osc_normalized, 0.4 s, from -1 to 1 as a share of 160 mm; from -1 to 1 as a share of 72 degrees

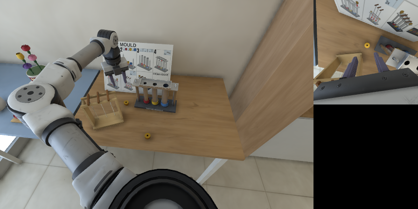R 794 256 958, 0 -1 -100, 52 -86 1, 48. Base. Head 6 50. Camera 247 8 1457, 64 7 -77, 10 -99 0

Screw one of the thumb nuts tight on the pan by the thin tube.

[0.010, 0.002, -0.167, -0.002, 0.001, 0.232, 0.13, 0.000, 0.000, 0.000, 0.000, 0.000]
